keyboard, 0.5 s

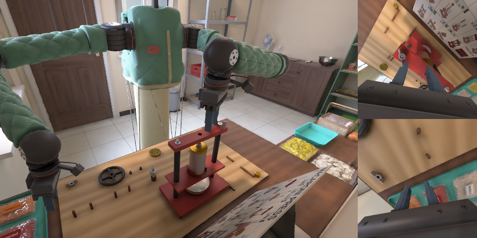R -383 510 366, -14 99 -6, 36 0 -93, 33. L 110 285 487, 0 100 0, -47 0 -88, 44. Base. Camera 571, 1 49 87, 100 -3 0

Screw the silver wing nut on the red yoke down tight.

L> d14 w19 q8
